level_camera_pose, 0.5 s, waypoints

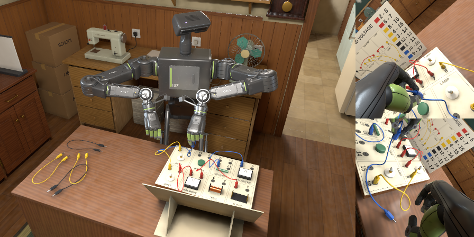R -98 936 1153, 0 100 1, 31 0 -95, 12, tips 17 28 107, 18 66 108, 6 43 74, -10 41 66, -21 39 60. L 81 888 1061, 0 100 0, 34 0 94, 0, tips 12 -39 124, 16 -59 125, 7 -45 62, -10 -43 56, -22 -41 51. Base. Camera 1827, 1 58 82, 100 -1 0
R475734538500600501531500405012t500500500i500500500m500500500r500500500l500500500 L520722515500600500534500594000t500500500i500500500m500500500r500500500l500500500 B500500500

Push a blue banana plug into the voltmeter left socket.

R475749539500600500513500401012m500500499 Lt506478491i503521491l501501501
